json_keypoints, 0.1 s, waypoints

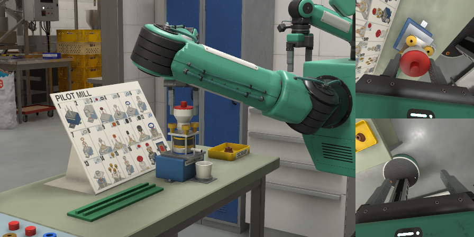R 418 -284 304, -1 -1 -100, 0 -100 1, 110. L 479 263 201, 1 -1 -100, -85 -53 0, 59. Camera -549 1366 440, 68 -71 -17, -72 -69 0
{"right": {"points": [418.7, -283.0, 424.0, 417.7, -218.7, 303.6, 417.8, -348.7, 304.4]}, "left": {"points": [478.5, 263.4, 321.2, 445.9, 241.8, 201.1, 512.5, 283.5, 201.2]}}

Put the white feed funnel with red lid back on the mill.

{"right": {"points": [417.7, -283.9, 423.7, 417.5, -218.9, 303.7, 417.6, -348.9, 303.7]}, "left": {"points": [479.1, 263.5, 323.7, 434.2, 234.8, 203.9, 523.9, 290.7, 203.5]}}
